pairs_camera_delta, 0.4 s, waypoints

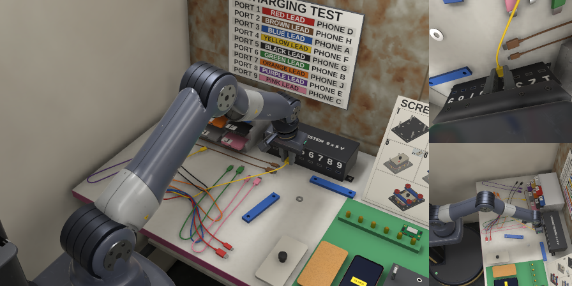R 217 47 1446, 16 63 76, -83 -34 45, 15. Base. Camera 980, -2 -78 -62

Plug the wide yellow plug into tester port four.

position x=+5 y=-6 z=+8 grip=-15 | base forward=+0 left=+0 turn_left=+0.0
